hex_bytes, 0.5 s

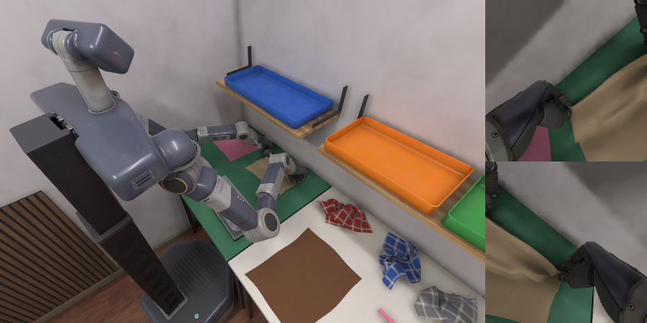R 190 881 780, 2 100 3, 78 -4 62, 0, tips 15 38 126, 21 51 126, 4 51 127, -13 47 122, -28 49 109. L 68 884 954, 2 100 1, -85 3 -52, 0, tips 15 -46 121, 21 -58 125, 4 -56 124, -13 -53 122, -28 -55 109. Base. Camera 915, -4 69 72, 100 6 0

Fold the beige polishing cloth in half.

7EC8CE87C82A7ED7FDFFF8008008008008008008008008008008008008008008007F972D8767F57FB802FFF800800800800800800800800800800800800800800800800800800
